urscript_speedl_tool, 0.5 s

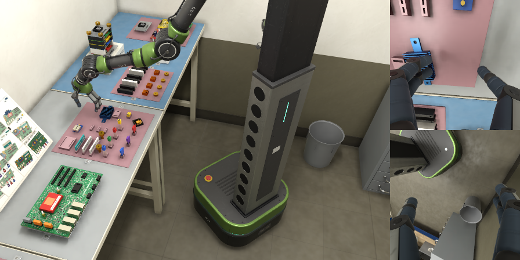R 455 1200 1782, 0 95 -31, -10 31 94, 126, tips 0 -75 146, 12 74 147, -12 74 147. L -472 1095 1276, 5 100 -2, -96 6 28, 77, tips 0 47 146, 12 -46 147, -12 -46 147. Base. Camera 2000, 1 70 72, 100 -2 0

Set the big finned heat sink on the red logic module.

speedl(in_tool([0.000, 0.000, 0.000, 0.00, 0.00, 0.00]), a=5) # right
rq_move(0) # right
set_thumb([0.000, 0.000, 0.000]) # right
set_index([0.000, 0.000, 0.000]) # right
set_middle([0.000, 0.000, 0.000]) # right
speedl(in_tool([-0.009, -0.027, -0.027, 0.01, 0.09, 1.53]), a=5) # left
rq_move(99) # left
set_thumb([0.000, 0.000, 0.000]) # left
set_index([0.000, 0.000, 0.000]) # left
set_middle([0.000, 0.000, 0.000]) # left
set_base([0.000, 0.000, 0.000])
